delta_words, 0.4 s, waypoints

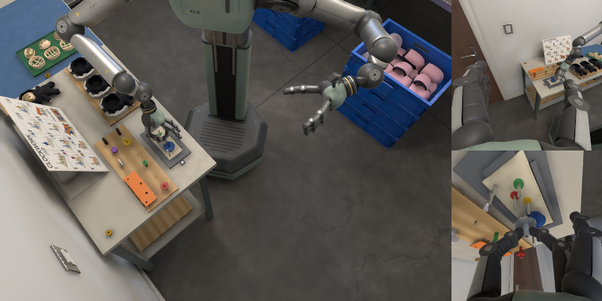R -293 1300 667, 16 92 -36, 96 -5 29, 6, tips 0 -14 145, 23 78 145, 0 10 146, -23 78 145. L 206 904 560, -91 25 -33, -32 10 94, 126, tips 0 76 145, 23 -74 147, 0 -74 147, -23 -74 147. Base. Camera 2175, -1 91 42, 100 1 0

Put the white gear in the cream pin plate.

R down 18 tipaway 0 close 6t500502499i500501500m500497499r500500500 L right 0 tipaway 0 B500500500
